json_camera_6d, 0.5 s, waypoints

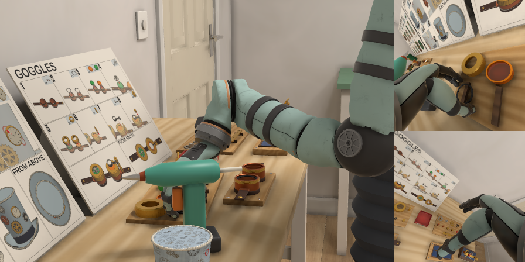R 127 -309 1200, 2 97 22, -81 -11 57, 81, tips 13 -10 103, 18 89 104, 3 90 105. L -18 133 1014, 2 98 22, 74 -16 65, 49, tips 13 -9 105, 20 -70 105, 6 -70 105. Camera 374, -3 -97 -22
{"right": {"position": [0.127, -0.309, 1.200], "rotation": [-0.583, 0.195, -0.789, -0.812, -0.110, 0.573], "gripper": 0.081, "thumb": [0.013, -0.010, 0.103], "index": [0.018, 0.089, 0.104], "middle": [0.003, 0.090, 0.105]}, "left": {"position": [-0.018, 0.133, 1.014], "rotation": [-0.669, -0.149, 0.728, 0.743, -0.164, 0.649], "gripper": 0.049, "thumb": [0.013, -0.009, 0.105], "index": [0.020, -0.070, 0.105], "middle": [0.006, -0.070, 0.105]}}

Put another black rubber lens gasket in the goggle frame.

{"right": {"position": [0.127, -0.309, 1.200], "rotation": [-0.583, 0.196, -0.789, -0.812, -0.110, 0.573], "gripper": 0.081, "thumb": [0.013, -0.010, 0.103], "index": [0.018, 0.089, 0.104], "middle": [0.003, 0.090, 0.105]}, "left": {"position": [-0.018, 0.133, 1.014], "rotation": [-0.669, -0.149, 0.729, 0.743, -0.165, 0.648], "gripper": 0.036, "thumb": [0.013, -0.015, 0.105], "index": [0.020, -0.063, 0.105], "middle": [0.006, -0.063, 0.105]}}
